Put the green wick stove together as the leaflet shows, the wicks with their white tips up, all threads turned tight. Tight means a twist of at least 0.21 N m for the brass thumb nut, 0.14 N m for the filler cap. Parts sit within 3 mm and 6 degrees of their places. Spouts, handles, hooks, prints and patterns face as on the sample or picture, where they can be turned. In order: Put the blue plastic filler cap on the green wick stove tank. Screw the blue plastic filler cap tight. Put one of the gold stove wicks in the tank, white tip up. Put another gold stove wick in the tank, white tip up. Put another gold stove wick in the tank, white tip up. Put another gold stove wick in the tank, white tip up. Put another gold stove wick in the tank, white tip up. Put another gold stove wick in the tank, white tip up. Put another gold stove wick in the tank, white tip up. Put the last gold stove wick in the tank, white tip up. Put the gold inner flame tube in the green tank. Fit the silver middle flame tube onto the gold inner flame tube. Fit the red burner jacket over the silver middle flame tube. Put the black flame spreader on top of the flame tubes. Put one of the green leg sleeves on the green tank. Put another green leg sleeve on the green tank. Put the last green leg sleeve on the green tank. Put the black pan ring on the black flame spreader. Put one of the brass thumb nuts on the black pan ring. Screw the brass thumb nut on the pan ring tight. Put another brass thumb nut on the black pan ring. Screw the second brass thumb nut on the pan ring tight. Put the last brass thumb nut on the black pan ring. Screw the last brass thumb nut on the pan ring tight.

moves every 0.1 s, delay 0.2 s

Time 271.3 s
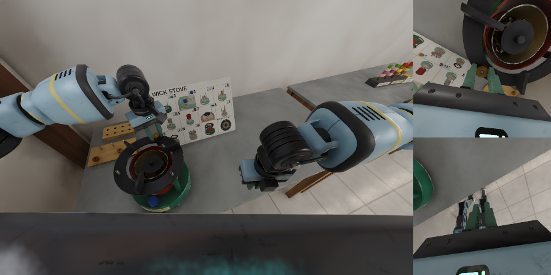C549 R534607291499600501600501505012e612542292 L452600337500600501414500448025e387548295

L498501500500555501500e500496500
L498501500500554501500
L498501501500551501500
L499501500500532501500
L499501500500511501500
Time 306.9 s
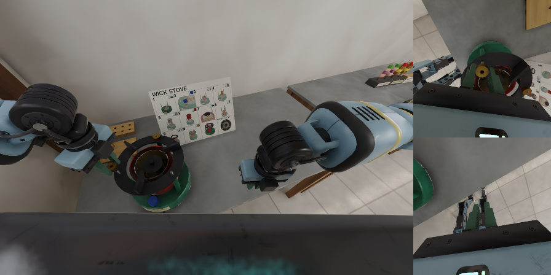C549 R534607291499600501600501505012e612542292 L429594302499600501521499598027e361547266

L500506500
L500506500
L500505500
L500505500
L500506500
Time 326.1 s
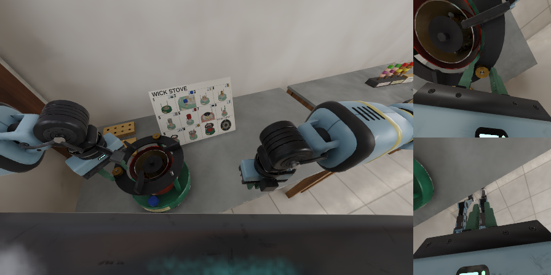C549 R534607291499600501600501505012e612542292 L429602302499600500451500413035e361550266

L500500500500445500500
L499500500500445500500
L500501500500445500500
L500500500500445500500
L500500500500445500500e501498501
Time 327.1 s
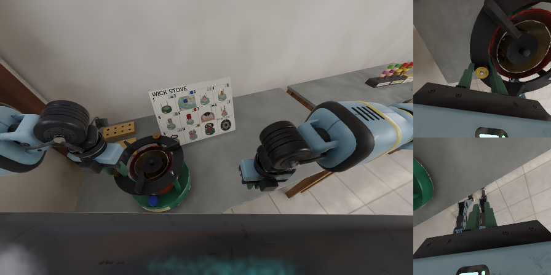C549 R534607291499600501600501505012e612542292 L430602302500600500600500500035e361550266

L500500500501445500500
L500500500500445500500
L500500500500445500500
L500500500500449500500
L500500500500468500500
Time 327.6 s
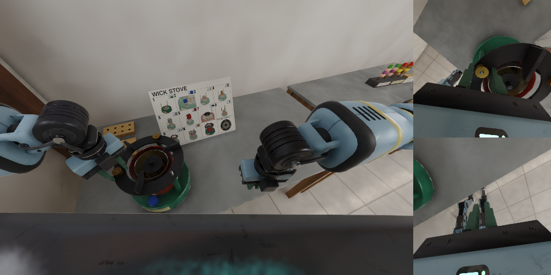C549 R534607291499600501600501505012e612542292 L430602301499600501550500586035e361550266

L500500500500489500500
hold
hold
L500500500500503500484
L500500500500508500500e500496500
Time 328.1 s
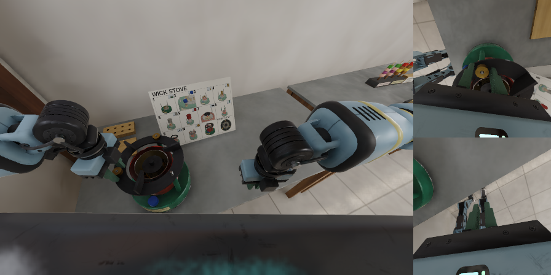C549 R534607291499600501600501505012e612542292 L430602301499600501504499600035e362551266

L500500500500526500500
L500500500500545500500
L500500500500553500500
L500500500500555500500
L500500500499555500490e499497500
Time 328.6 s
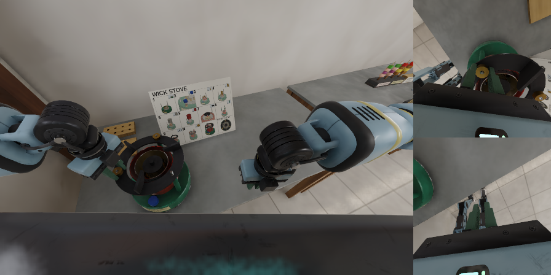C549 R534607291499600501600501505012e612542292 L430602302499600501541500591026e361551266

L500500501499555500500
L500500501500555500500
L500500501500555500500
L500500501500555500500
L500500501500555500500e500497500
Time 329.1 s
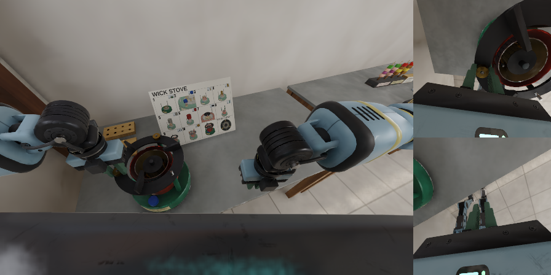C549 R534607291499600501600501505012e612542292 L429602302499600500599501511026e361550266

L500500501500555500500
L500500501500555500500
L501500501499555500500
L501500501499555500500
L501500500500555500500e499497500
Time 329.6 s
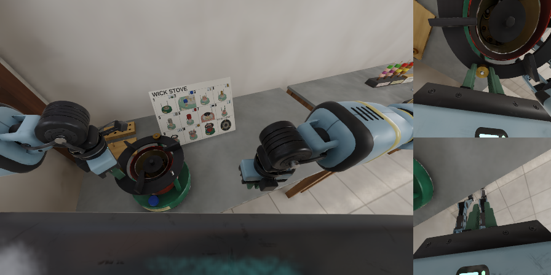C549 R534607291499600501600501505012e612542292 L429602302499600501560501420025e361550266

L501500500500555499500
L501500500499555500500
L501500500499556500500
L501500500499556500500
L501500500499555500500e499497500
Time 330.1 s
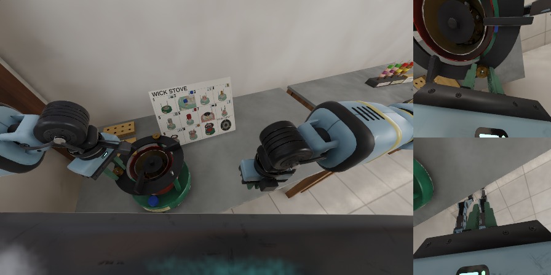C549 R534607291499600501600501505012e612542292 L429602302499600501462500408025e361550266

L501500500499555500500
L500500500499555500500
L500500500499555500500
L500500500499555500500
L500500500499555500500e500497501
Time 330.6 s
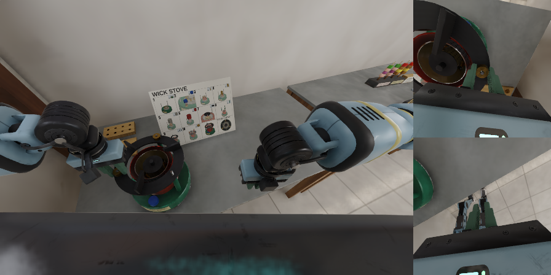C549 R534607291499600501600501505012e612542292 L429602302499600501401499487025e361549266

L500500500499551500500
L500500500500532500500
L500500500500512500500
hold
hold
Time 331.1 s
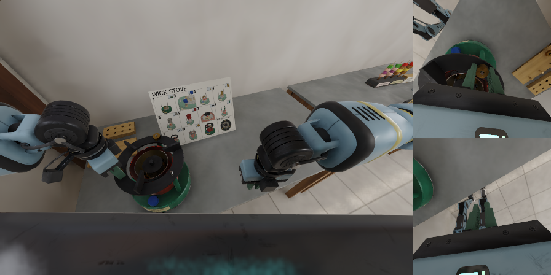C549 R534607291499600501600501505012e612542292 L429602302499600501427499569025e361549266

L500500500500498500510
L500500500500492500500
L500500500500474500500
L500500500500457500500
L500500500500449500500
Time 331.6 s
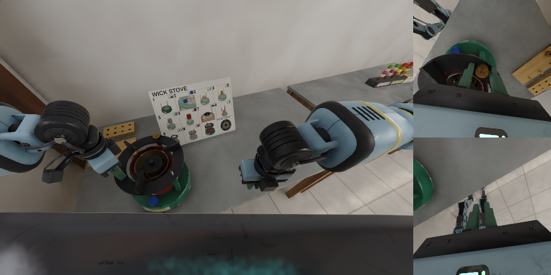C549 R534607291499600501600501505012e612542292 L430602302499600501422499562035e361549266

L500500500500447500500e500498500
L500500500500447500500
L500500500501447500500
L500501499500447500500
L500500500500448500500
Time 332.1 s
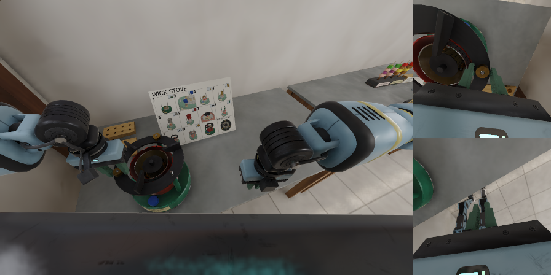C549 R534607291499600501600501505012e612542292 L430602302499600500404499471035e361549266

L500500500500447500500e500498500
L500500500500447500500
L500500500500447500500
L500500500500447500500
L500500500501447501500
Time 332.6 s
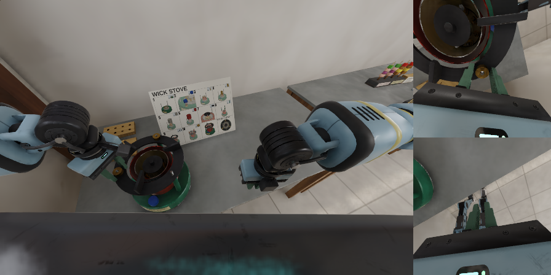C549 R534607291499600501600501505012e612542292 L429603302499600500473500404035e361549266

L500500500501447501500
L500500500500448500500e500498500
L500500500500448500500
L500500500501447500500
L500500500501447500500
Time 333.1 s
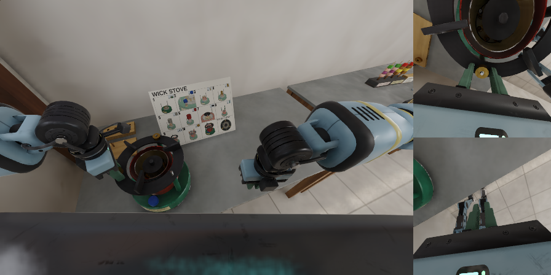C549 R534607291499600501600501505012e612542292 L429603302499600500566501425035e361550266

L500500500500447500500
L500500500500447500500e500499500
L500500500500447500500
L500500500500446500500
L500501500500447500500
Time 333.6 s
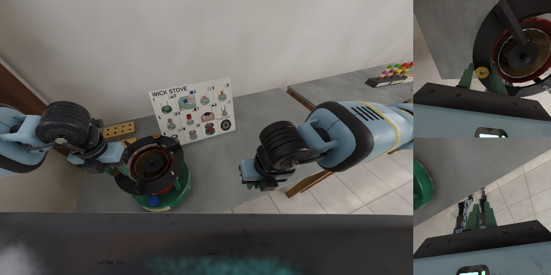C549 R534607291499600501600501505012e612542292 L429603302499600501599501515035e362551266

L500500500501451500500
L500499500500469500500
hold
hold
hold
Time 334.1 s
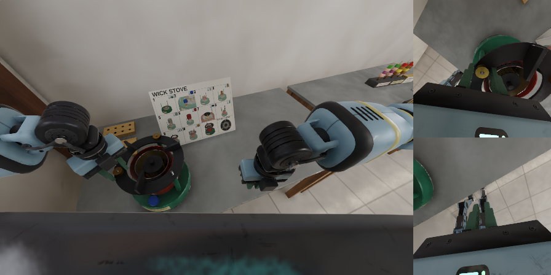C549 R534607291499600501600501505012e612542292 L430603302499600500560500580035e361552266

L500501500500502500484
L500501500500507500500e500496501
L500500500500524500500
L500500500500542500500
L500500500500550500500
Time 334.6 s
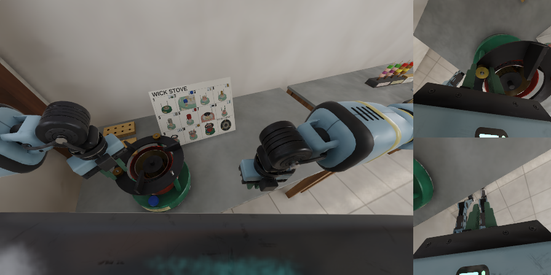C549 R534607291499600501600501505012e612542292 L429603302499600500568500574026e361551266

L500500500500551500500
L500500500500551500490
L500500500500551500500e500497500
L500500500500551500500
L500500500500551500500
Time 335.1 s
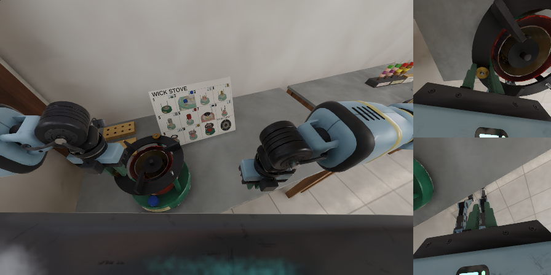C549 R534607291499600501600501505012e612542292 L429603302499600501599501490026e361551266

L500500500500551500500
L500500500500552500500
L500500500500552500500e501497501
L500500500500551500500
L500500500500551500500
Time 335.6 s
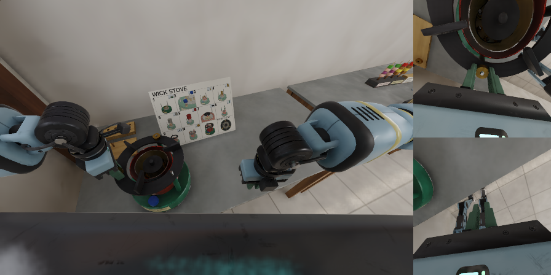C549 R534607291499600501600501505012e612542292 L429603302499600501548501412025e361551265

L500500500500552501500
L500500500500552501500
L500500500500551500500e501497501
L500500500499551500500
L500500500499551500500
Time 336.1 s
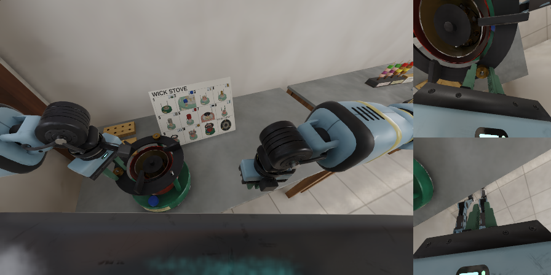C549 R534607291499600501600501505012e612542292 L430603302499600501455500410026e361550266

L500500500499551500500
L500500500500548500500
L500500500500531500500
L500500500500512500490
L500500500500503500490
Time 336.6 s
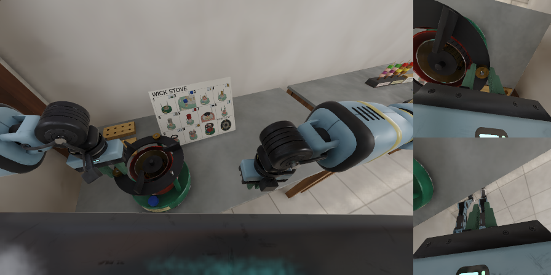C549 R534607291499600501600501505012e612542292 L429603302499600501402499478028e361550266

hold
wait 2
L500500500500511500500e501496501
L500500500500521500500
L500500500500516500500
hold
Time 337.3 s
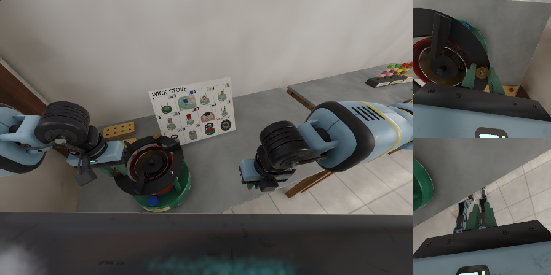C549 R534607291499600501600501505012e612542292 L429603302499600501401499489028e361549266

hold
L500500500500514500500
L500500500500527500500
L500500500500520500500
hold
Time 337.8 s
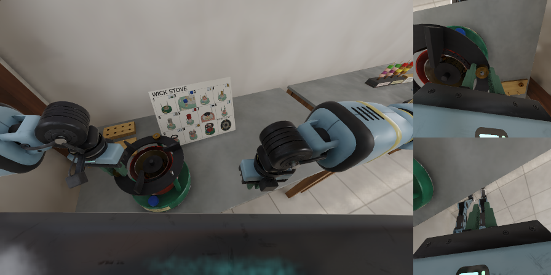C549 R534607291499600501600501505012e612542292 L429603302499600501401499511027e361549266

hold
L501499500500507500490
L501499501500514500500
L501499501500519500500
L501499500500521500500
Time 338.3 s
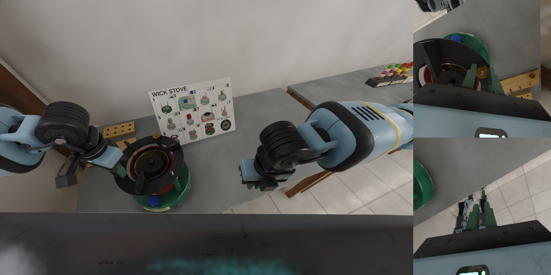C549 R534607291499600501600501505012e612542292 L429603302499600501405499532026e361549266

L500499500500514500500
L500500500500506500500
hold
hold
L500500499500508500500
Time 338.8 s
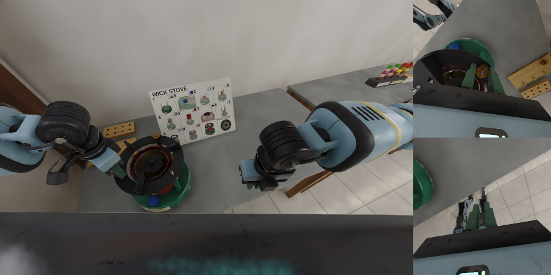C549 R534607291499600501600501505012e612542292 L430603302499600501417499555027e361549266

L500500499500514500500
L500500499500510500500
hold
hold
L501500500500499500510
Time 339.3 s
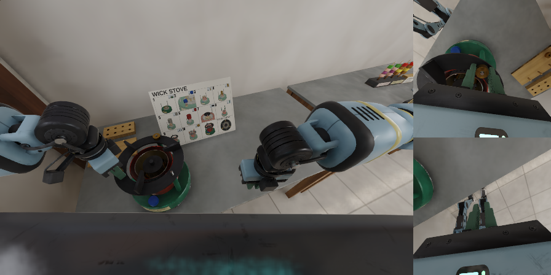C549 R534607291499600501600501505012e612542292 L430603302499600501424499565027e361549266

L501500500500494500508
L500500500500478500500e501497501
L500500500500461500500
L500500501500454500500
L500500500500453500500
